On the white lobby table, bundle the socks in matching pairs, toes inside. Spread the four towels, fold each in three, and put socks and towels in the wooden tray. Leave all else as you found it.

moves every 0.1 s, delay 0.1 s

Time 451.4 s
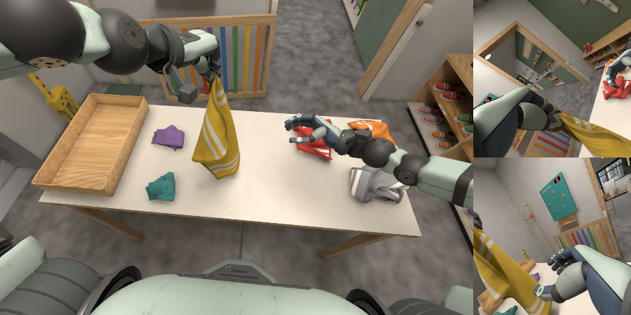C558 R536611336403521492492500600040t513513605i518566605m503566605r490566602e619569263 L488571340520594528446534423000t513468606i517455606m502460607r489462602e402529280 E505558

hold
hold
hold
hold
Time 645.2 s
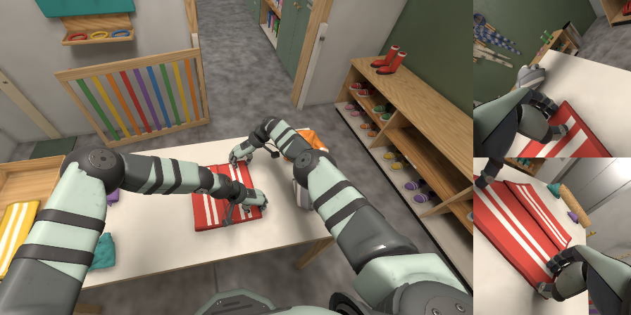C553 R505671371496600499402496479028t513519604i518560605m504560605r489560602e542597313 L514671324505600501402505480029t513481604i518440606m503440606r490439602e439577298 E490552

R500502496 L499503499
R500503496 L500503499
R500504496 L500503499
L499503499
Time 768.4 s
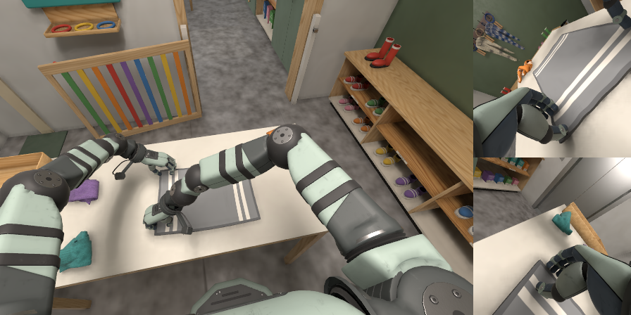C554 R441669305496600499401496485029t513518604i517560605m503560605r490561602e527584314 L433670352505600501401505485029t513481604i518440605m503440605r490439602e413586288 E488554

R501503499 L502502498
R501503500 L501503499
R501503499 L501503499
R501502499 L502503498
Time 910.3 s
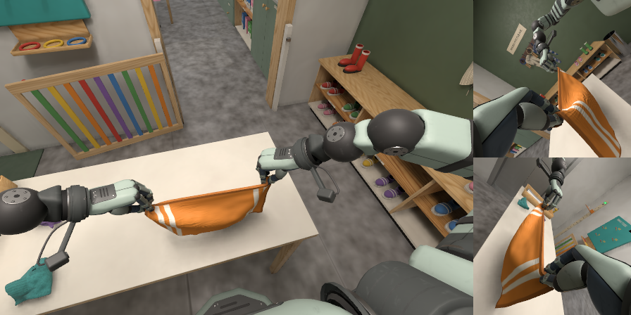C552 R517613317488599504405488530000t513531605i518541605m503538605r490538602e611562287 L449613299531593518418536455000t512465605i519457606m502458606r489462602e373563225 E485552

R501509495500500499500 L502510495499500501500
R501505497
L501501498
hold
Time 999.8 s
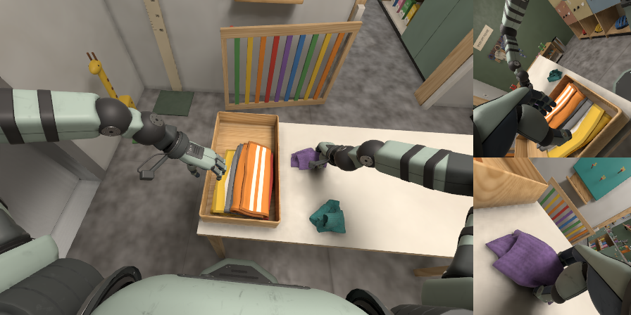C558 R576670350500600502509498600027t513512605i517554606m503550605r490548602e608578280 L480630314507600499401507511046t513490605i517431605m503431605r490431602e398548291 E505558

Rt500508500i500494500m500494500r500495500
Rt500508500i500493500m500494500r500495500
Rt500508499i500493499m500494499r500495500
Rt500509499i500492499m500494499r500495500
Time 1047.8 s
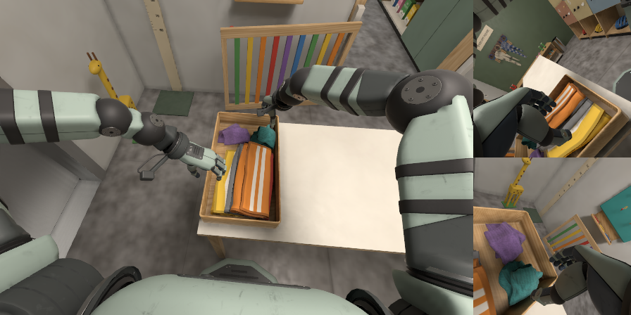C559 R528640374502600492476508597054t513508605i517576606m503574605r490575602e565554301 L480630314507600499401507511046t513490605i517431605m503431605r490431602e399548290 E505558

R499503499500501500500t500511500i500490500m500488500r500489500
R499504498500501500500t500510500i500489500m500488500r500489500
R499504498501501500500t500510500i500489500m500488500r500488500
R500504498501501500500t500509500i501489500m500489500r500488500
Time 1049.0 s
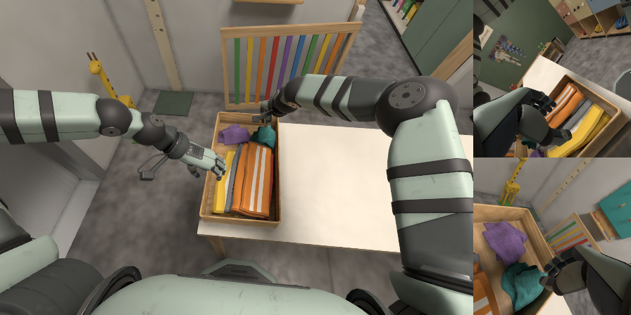C559 R526645374502600493480507598010t513528604i518551605m504551605r490552603e563557302 L480630314507600499401507511046t513490605i517431605m503431605r490431602e399548290 E505558

R499503499501501501500
R499503499
R499503499500501500500
R500503499
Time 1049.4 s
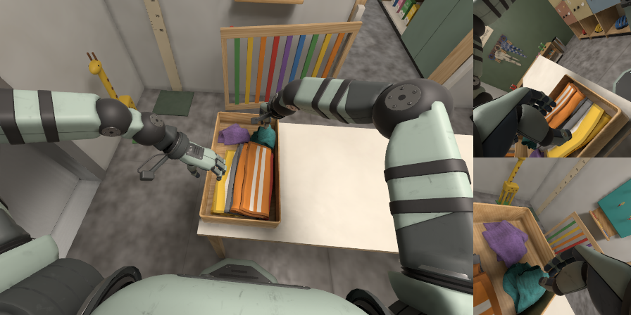C559 R526647374501600494481506598011t513528605i518551606m504551605r490552603e562559302 L480630314507600499401507511046t513490605i517431605m503431605r490431602e399548290 E505558

R500503499501501500500
R499504498501501500500
R499504498
R500502498500501500500
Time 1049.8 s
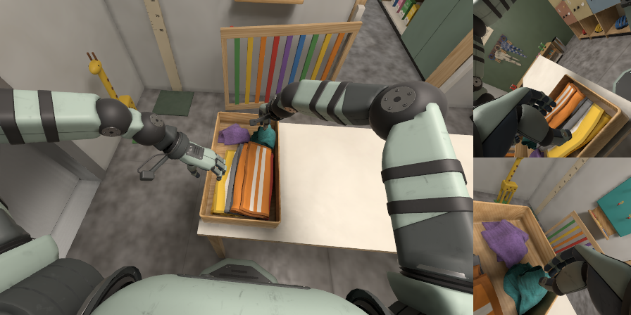C559 R525649374501600495483505598011t513528605i518551606m504551605r490552603e562560303 L480630314507600499401507511046t513490605i517431605m503431605r490431602e399548290 E505558

hold
hold
hold
R501503499
R501507500
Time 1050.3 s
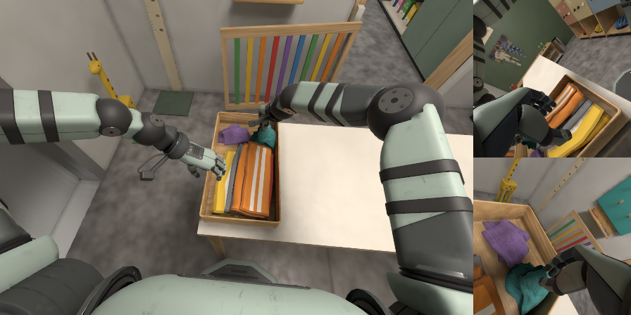C559 R525649373501600495484505598011t513528605i518551606m504551605r490552603e561560303 L480630314507600499401507511046t513490605i517431605m503431605r490431602e399548290 E505558

R501509500
R500509500
R500509499
R501509499
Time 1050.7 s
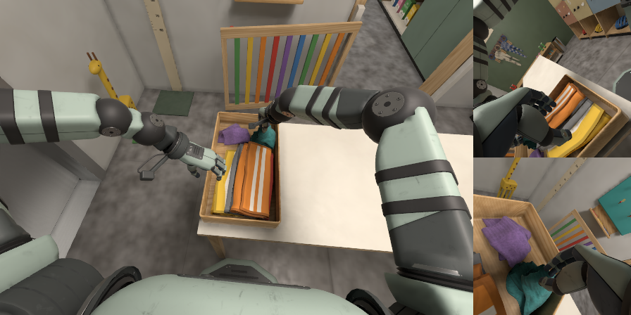C559 R525653374501600495484506598011t513528605i518551606m504551605r490552603e561563303 L480630314507600499401507511046t513490605i517431605m503431605r490431602e399548290 E505558

R502508500
R501508501
R501507502
R501507502
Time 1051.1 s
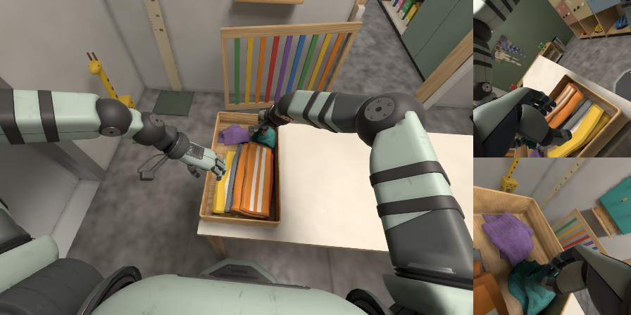C559 R525657374501600495484506598011t513528605i518551606m504551605r490552603e560566304 L480630314507600499401507511046t513490605i517431605m503431605r490431602e399548290 E505558

R501507502
R500507501
R501505501
R501505500
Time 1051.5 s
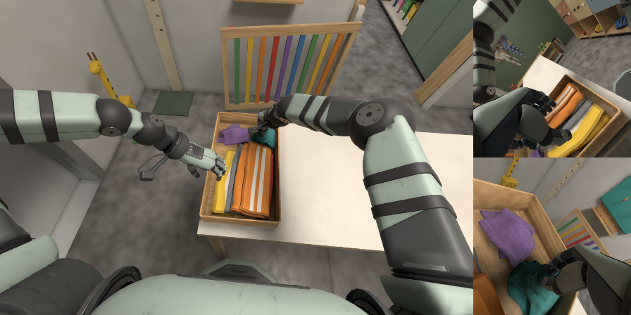C559 R525660376501600495483505598011t513528605i518551606m504551605r490552603e558569304 L480630314507600499401507511046t513490605i517431605m503431605r490431602e399548290 E505558

R501504500
R501504500
R501504500
R501504500
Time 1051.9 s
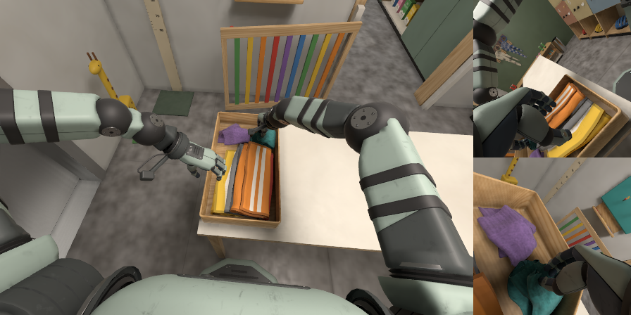C559 R525662376501600495483505598011t513528605i518551606m504551605r490552603e557571304 L480630314507600499401507511046t513490605i517431605m503431605r490431602e399548290 E505558

hold
hold
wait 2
R501496499
R501493499e503501500
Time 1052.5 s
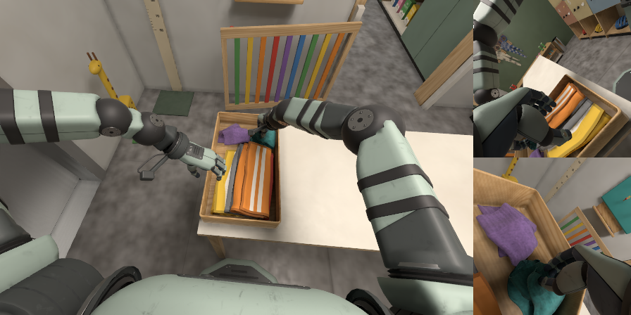C559 R525663377501600495483505598010t513528605i518551606m504550605r490552603e557572304 L480630314507600499401507511046t513490605i517431605m503431605r490431602e399548291 E505558

R501491499e504499500
R501491498
R501490499
R501490498
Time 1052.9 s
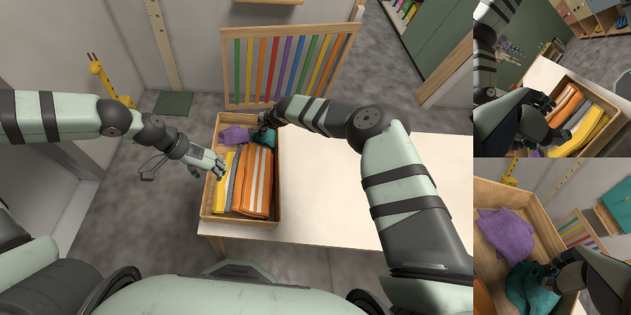C559 R525661377501600495483505598010t513528605i518551606m504551605r490552603e558571304 L480631314507600499401507511046t513490605i517431605m503431605r490431602e399548291 E505558

R502484497
R504478496
R505476495
R505476494
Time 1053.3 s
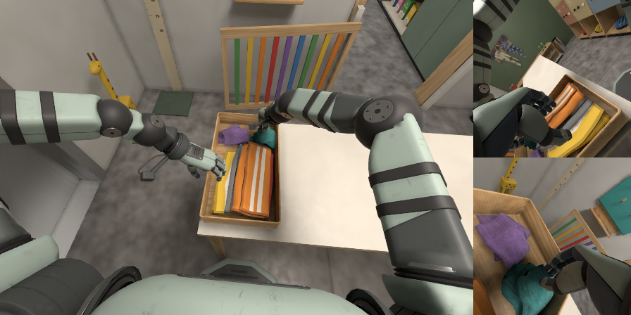C559 R526655376501600495483505598010t513528605i518551606m504551605r490552603e561566303 L480631314507600499401507511046t513490605i517431605m503431605r490431602e399548291 E505558

R505476494
R505476495
R505475495
R505477495
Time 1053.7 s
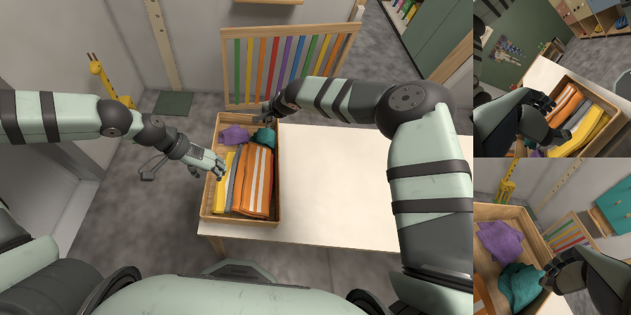C559 R528644374501600495483505598011t513528605i518551606m504551605r490552603e565556301 L480631314507600499401507511046t513490605i517431605m503431605r490431602e399548291 E505558

R503486496
hold
R501499499
hold
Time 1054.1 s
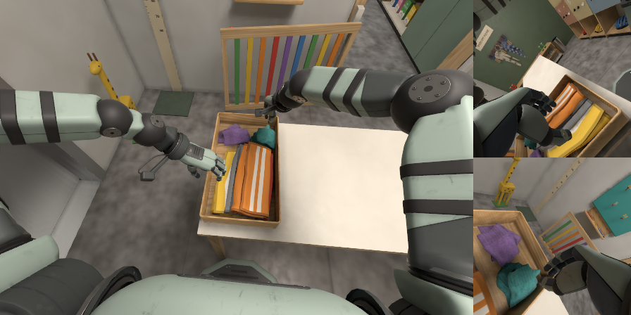C559 R529639373501600495484505598011t513528605i518551606m504551605r490552603e566553300 L480631314507600499401507511046t513490605i517431605m503431605r490431602e399548291 E505558

R502498497500499500500t500499500i500501500m500501500r500501500 L499498499t500502500i500498500m500498500r500498500
R510492489501496500500t500496500i500505500m500505500r500504500 L493493498500499500500t500505500i500495500m500495500r500495500
R519485479502493501500t500492500i500508500m500508500r500508500 L486488497500497500500t500509500i500491500m500492500r500491500
R524481474502492501500t500490500i500510500m500510500r500510500 L483485496500496500500t500511500i500489500m500490500r500489500
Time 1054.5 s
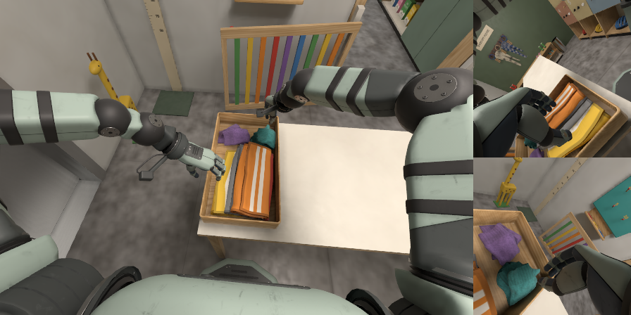C559 R530638371501600495481505598013t513527605i518552605m504552605r490553603e569552299 L479630314507600499401507510050t513492605i518430606m503429605r490429602e398548289 E505558

R524481473502491501500t500488500i500511500m500511500r500511500 L483485496500497500500t500512500i500491500m500489500r500490500
R524481474502491500500t500488500i500511500m500511500r500511500 L482485498500497501500t500511499i500490499m500488500r500489500
R523482475501491500500t500488500i500511500m500512500r500511500 L482486499500497501500t500509498i500492499m500490500r500494500e486503481
R523483476501491501500t500488500i500511500m500512500r500512500 L482486498500496500500i500494499r500495500
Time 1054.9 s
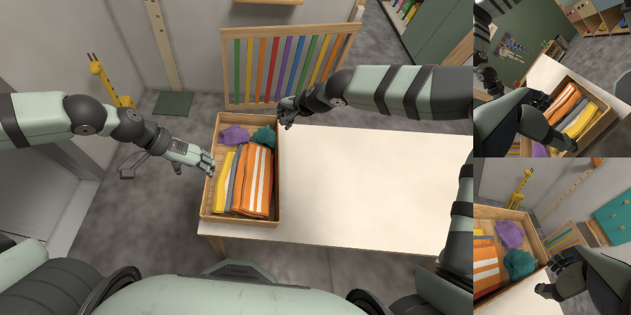C558 R540630361501600499469502595038t513514605i518565606m503565605r490565603e583543291 L471624313507600500400507505077t513506605i518417605m503416606r490416602e390547281 E505558

R524482475501491501500t500488500i500512500m500512500r500512499 L482485498500496500500r500497500
R524484473501492501500t500488500i500512500m500511500r500512499 L483488497
R524488472501492501500t500488499i500510500m500511500r500511500 L484492496500498501500
R524490472501492501500t500489498i500510498m500511499r500508500 L484494497
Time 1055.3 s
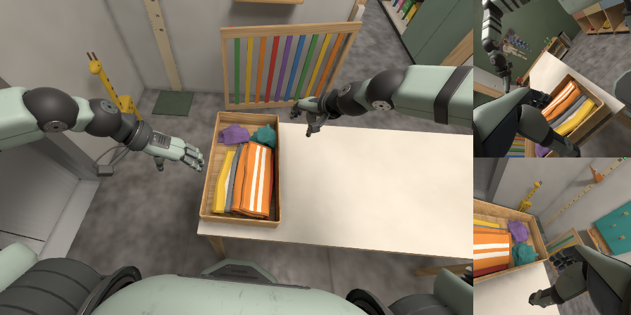C558 R550622351500600500457500590068t512499605i518580606m503579606r490580602e597538279 L463617313507600500400507500081t513511603i518411604m503410606r490410602e384549272 E505558

R524490472501492500500i500507498m500508499r500507499e529504468 L485494497500498500500
R524490471502492500500m500505499r500505499 L484494497500498500500
R524490471501492501500t500498499 L484493496500498500500
R524489471501493501500 L484493496500498501500
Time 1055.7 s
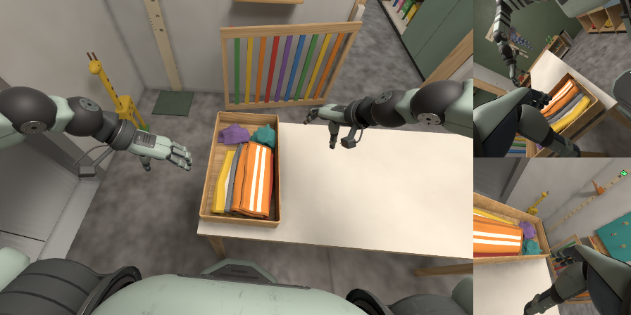C558 R559618339499600502446497584080t512489603i518590604m503590605r489590602e609540265 L456615312507600500400507498081t513511603i518411604m503410606r490410602e380552266 E505558

R524489472501493501500 L485494497500498501500
R524489472501492501500 L484494498500498500500
R524490472501492500500 L484494497500498500500e493517491
R524490471501492500500e518529466 L484493496500498500500e494519492
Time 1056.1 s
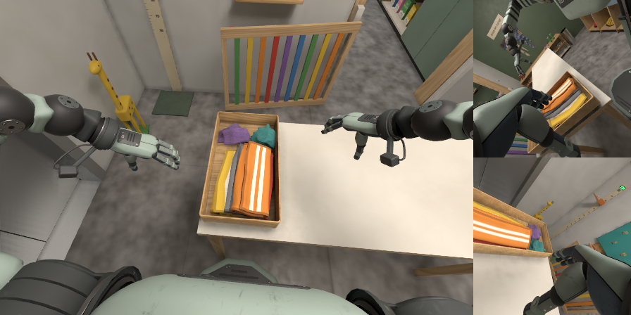C558 R569614328496600504437495578080t512488602i518591604m503591605r489591601e618545249 L449612311507600500400507495081t513511603i518411604m503410606r490410602e377557261 E505558

R521491473501493500500e516537471 L485494496500498500500e496515493
R513494483501496500500e509525484 L491496498e498508496
R506497494500498500500e502508496
R501499499 L499500500
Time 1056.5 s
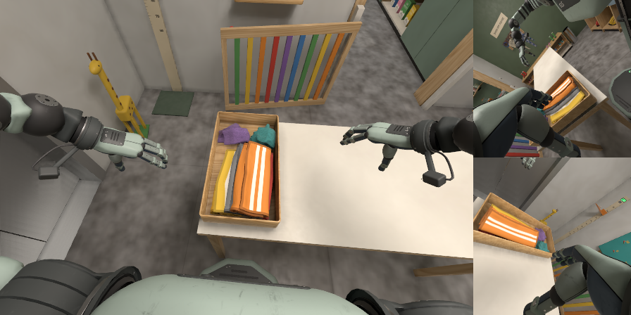C558 R577610318495600506430492571080t512488602i518591604m503591605r489591601e624558237 L444610310508600501401508492081t513511603i518411604m503410606r490410602e375564259 E505558

hold
hold
hold
L499499498
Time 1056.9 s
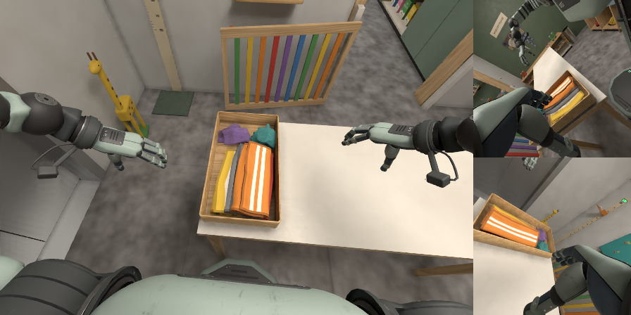C558 R577610317495600505430493571080t512488602i518591604m503591605r489591601e625558236 L444610310507600500401507492081t513511603i518411604m503410606r490410602e375564258 E505558

R499500499
R499500499
hold
hold
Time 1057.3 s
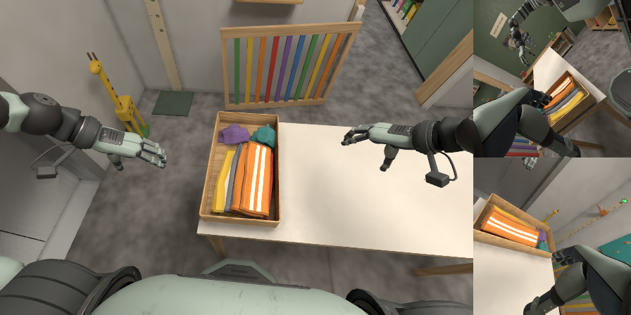C558 R577610318495600505430493571080t512488602i518591604m503591605r489591601e625557237 L443610310507600500401507492081t513511603i518411604m503410606r490410602e375564258 E505558

hold
hold
hold
hold
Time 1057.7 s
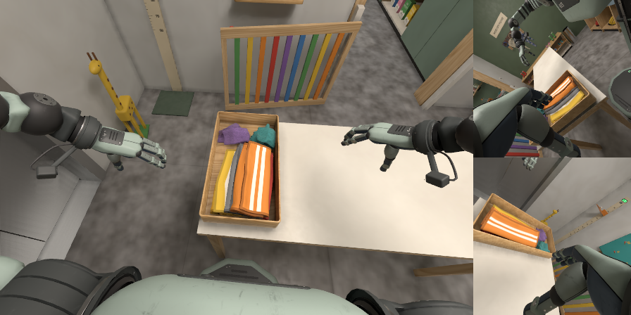C558 R577610318495600505430493571080t512488602i518591604m503591605r489591601e625557237 L443610310507600500401507492081t513511603i518411604m503410606r490410602e375564258 E505558

hold
hold
hold
hold
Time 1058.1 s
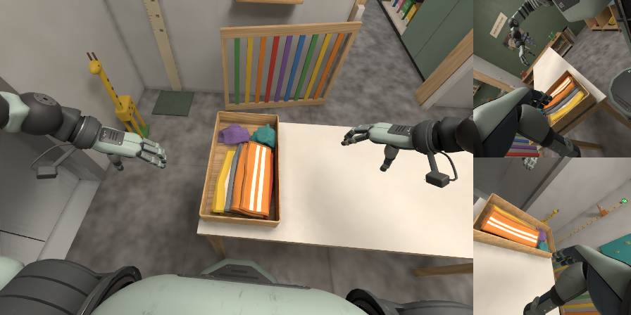C558 R577610318495600505430493571080t512488602i518591604m503591605r489591601e625558237 L443610310507600500401507492081t513511603i518411604m503410606r490410602e375564258 E505558

done
